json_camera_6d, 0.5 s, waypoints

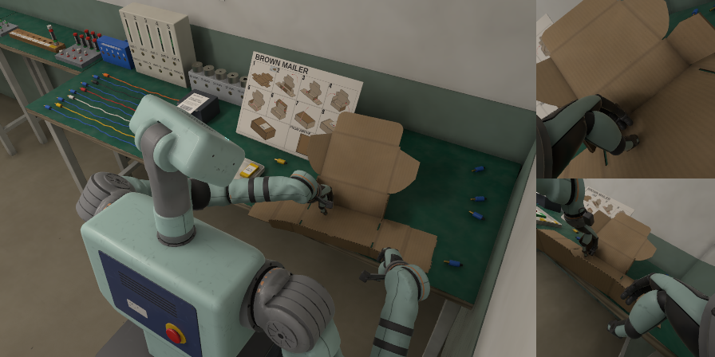R 282 228 1135, -19 48 85, 39 -76 52, 39, tips 13 14 104, 18 65 105, 4 65 105. L 179 92 1361, 23 75 62, -43 65 -62, 17, tips 12 -26 104, 18 -54 104, 3 -57 103. Base. Camera 1037, -5 -72 -70
{"right": {"position": [0.282, 0.228, 1.135], "rotation": [-0.902, -0.430, 0.037, 0.385, -0.764, 0.518], "gripper": 0.039, "thumb": [0.013, 0.014, 0.104], "index": [0.018, 0.065, 0.105], "middle": [0.004, 0.065, 0.105]}, "left": {"position": [0.179, 0.092, 1.361], "rotation": [0.874, 0.125, -0.469, -0.428, 0.654, -0.624], "gripper": 0.017, "thumb": [0.012, -0.026, 0.104], "index": [0.018, -0.054, 0.104], "middle": [0.003, -0.057, 0.103]}, "base": [0.000, 0.000, 0.000]}

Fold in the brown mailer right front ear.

{"right": {"position": [0.309, 0.206, 1.180], "rotation": [-0.868, -0.496, -0.020, 0.412, -0.743, 0.528], "gripper": 0.039, "thumb": [0.013, 0.013, 0.105], "index": [0.018, 0.065, 0.105], "middle": [0.004, 0.065, 0.105]}, "left": {"position": [0.179, 0.100, 1.368], "rotation": [0.879, 0.121, -0.462, -0.422, 0.649, -0.633], "gripper": 0.007, "thumb": [0.014, -0.032, 0.102], "index": [0.018, -0.050, 0.103], "middle": [0.003, -0.054, 0.104]}, "base": [0.000, 0.000, -0.001]}
